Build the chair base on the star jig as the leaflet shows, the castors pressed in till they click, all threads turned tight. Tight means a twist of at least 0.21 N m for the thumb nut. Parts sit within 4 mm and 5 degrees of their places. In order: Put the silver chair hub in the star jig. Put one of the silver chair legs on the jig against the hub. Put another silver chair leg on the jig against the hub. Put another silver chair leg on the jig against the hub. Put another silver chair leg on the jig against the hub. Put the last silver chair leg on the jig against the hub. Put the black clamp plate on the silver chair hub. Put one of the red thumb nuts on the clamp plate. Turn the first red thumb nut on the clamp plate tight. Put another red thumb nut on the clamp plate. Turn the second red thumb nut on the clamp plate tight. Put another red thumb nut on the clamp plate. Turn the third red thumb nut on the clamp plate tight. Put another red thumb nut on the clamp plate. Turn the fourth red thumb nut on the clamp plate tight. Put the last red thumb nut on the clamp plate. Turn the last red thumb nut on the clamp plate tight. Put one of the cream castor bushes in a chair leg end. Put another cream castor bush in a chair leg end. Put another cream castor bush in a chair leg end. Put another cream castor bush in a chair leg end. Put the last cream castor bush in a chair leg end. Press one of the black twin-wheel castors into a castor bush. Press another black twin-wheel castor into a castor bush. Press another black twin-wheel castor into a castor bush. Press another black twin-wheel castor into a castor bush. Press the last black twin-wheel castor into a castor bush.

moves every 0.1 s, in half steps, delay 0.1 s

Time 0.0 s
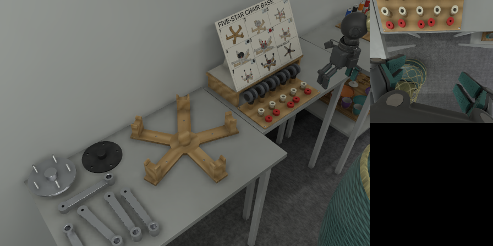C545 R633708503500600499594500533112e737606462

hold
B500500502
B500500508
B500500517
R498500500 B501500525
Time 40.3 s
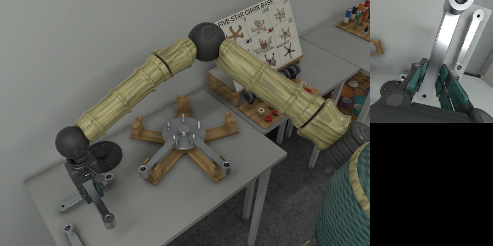C545 R419724403499600500414499449029e512640476

R552498585500580496500e559482559
R554498587500580498500e565484560
R554498589500578498500e568488558
R554498589498580498500e568492556
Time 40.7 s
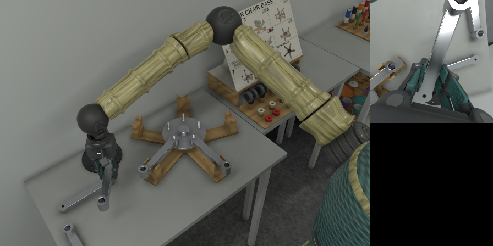C545 R432723424499600500401499514029e530635493

R550498586498580498500e570492555
R552498587500578498500e570496553
R554498587500578498500e571500551
R552498589500580500500e573504549
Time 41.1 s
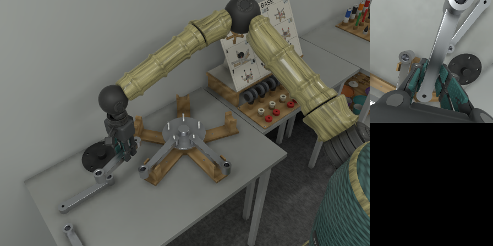C545 R442723441500600499421500562029e542634502

R550498588500580500500e573506547
R552498587500578498500e573510545
R552498585500576498500e573514543
R551498583500576500500e572522541
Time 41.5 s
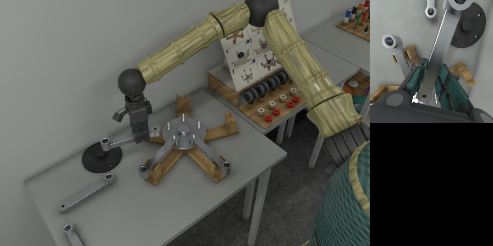C545 R453723460500600499470500596029e558636513

R544498574500568500500
R535500559500554498500
R522508539502536498500
R512514522502520500500
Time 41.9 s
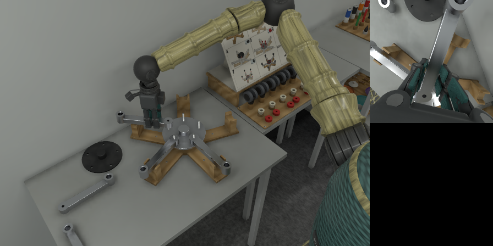C545 R463724477500600499524501597029e573641521

R505510509
hold
hold
hold
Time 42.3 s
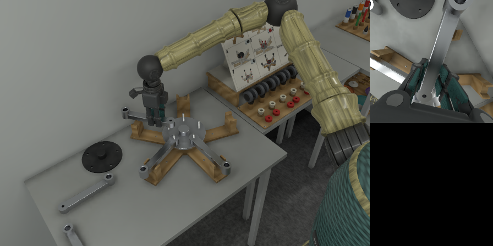C545 R464726479500600500529500596029e574641521

hold
R495498511
R487500525502500504500
R487500529e502510504
R489498525e500510504
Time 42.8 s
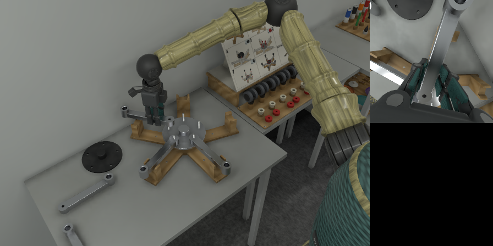C545 R463726482499600500529500596029e574642522

R494502513
R498506502
R500512498
R500516498
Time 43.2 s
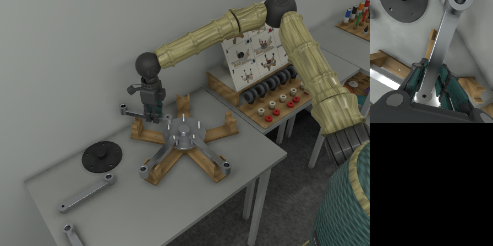C545 R461727486498600500529500596029e574643522

hold
R500502498
hold
hold
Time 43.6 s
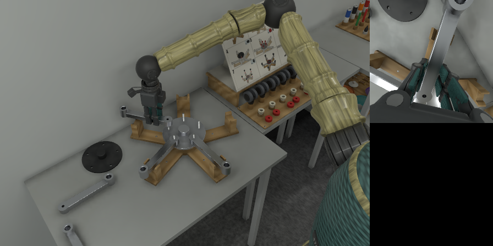C545 R461730486498600500529500596029e574644522

hold
hold
R500496498
hold
hold
R500496498
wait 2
R500512498
R500528498
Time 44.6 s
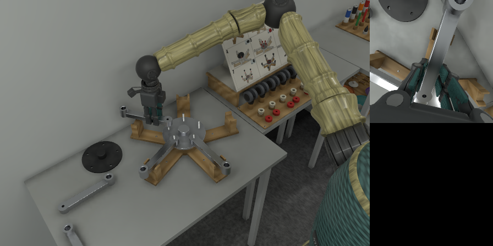C545 R461730485498600500529500596029e574643522

R500532498
R500524498e496514504
R502516498
R502512498
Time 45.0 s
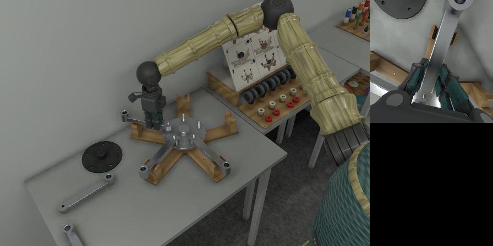C545 R461736485498600500529500596029e572645522

R500506498
hold
hold
hold
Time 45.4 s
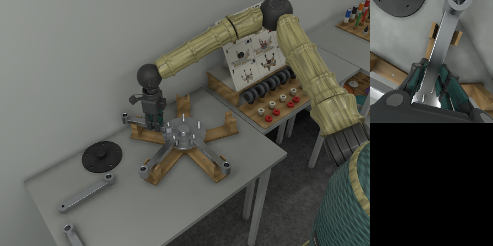C545 R461738485499600500529500596029e571646522

R500500500500500500514
hold
R500498498
hold
hold
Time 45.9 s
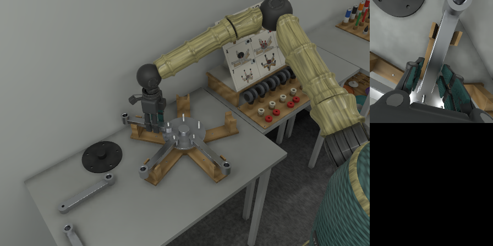C545 R461738485499600500529500596044e571646522

hold
R500476500
R500450496
R494430479500504500500e503476492
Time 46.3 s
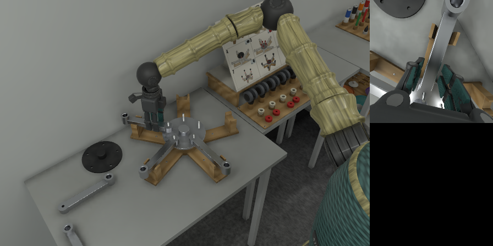C545 R461733485498600500529500596044e573644522

R487428458500506500500
R472454428500510500500
R462480399500514500500e434446448
R457496384500516500500e420452440
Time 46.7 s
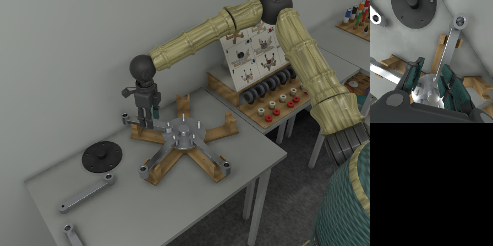C545 R457723474498600500534500594044e569637518

R456500382498516500500e419456436
R458500382498518500500e417460432
R458500382498518500500e422466430
R456500382498516500500e422470426
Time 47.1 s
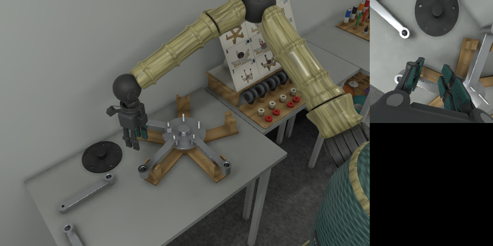C545 R447723449499600501546500589044e551627504

R456500382498516500500e425474421
R458500382498516502500e427478419
R458500382498516502500e431482417
R458500382500516502500e432486413
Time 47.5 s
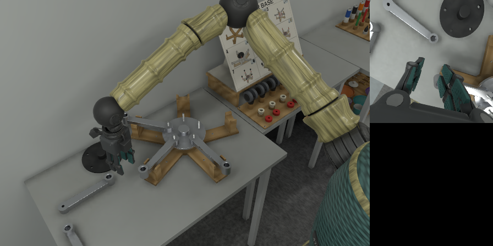C545 R438723423499600500557500582044e534621486

R458500382500518500500e434490412
R455500386498518500500e440494410
R457500386498516502500e442498409
R457502384498516502500e445502407
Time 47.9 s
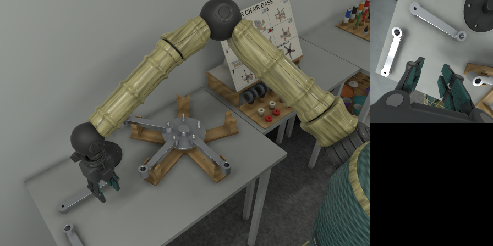C545 R428723398500600500567500574044e519618466

R456500382498516502500e447506403
R457506386498516500500e451512404
R460512393500516500500e453518406
R466532409500514502500e457526420
